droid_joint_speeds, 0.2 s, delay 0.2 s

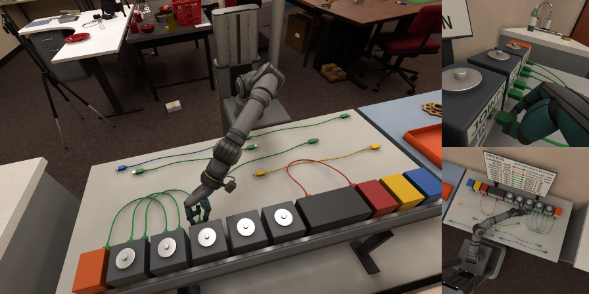R joints -7 53 -53 69 21 31 73, 624 -310 53, 53 -3 -85, -5 -100 1, 3, tips 11 29 104, 13 51 105, 6 38 53. Torso joints 389. Base. Camera 880 -250 611, -69 7 -72, 20 98 -9

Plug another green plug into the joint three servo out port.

[0.01, 0.01, 0.00, -0.02, 0.00, 0.01, 0.01, 1.00, 0.000, 0.000, 0.000, 0.000, 0.000, 0.000, 0.000, 0.000, 0.000, 0.000, 0.000, 0.000, 0.00]
